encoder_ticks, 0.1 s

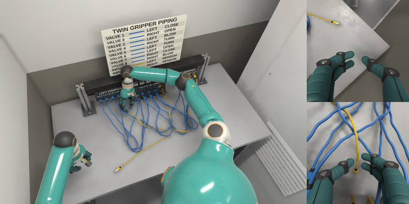R joints 96 62 -62 71 108 -93 -47, 575 -229 80, -17 30 -94, 22 94 26, 15, tips 0 -17 145, 12 15 147, -12 15 146. L joints 122 67 -77 99 108 -96 -30, 504 175 202, 1 0 -100, 0 100 0, 15, tips 0 17 146, 12 -16 146, -12 -15 147. Torso joints 408. Base. Camera 86 278 1128, 31 -49 -82, -83 -56 2
3144,2753,1341,2855,3272,991,1512,15,0,-17,145,12,15,147,-12,15,146,3442,2814,1174,3169,3275,957,1703,15,0,17,146,12,-16,146,-12,-15,147,408,0,0,2048

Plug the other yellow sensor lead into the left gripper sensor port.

3129,2749,1340,2866,3264,1007,1517,17,0,-17,145,12,16,147,-12,18,147,3442,2814,1174,3169,3275,957,1703,15,0,17,146,12,-17,147,-12,-15,147,408,0,0,2048
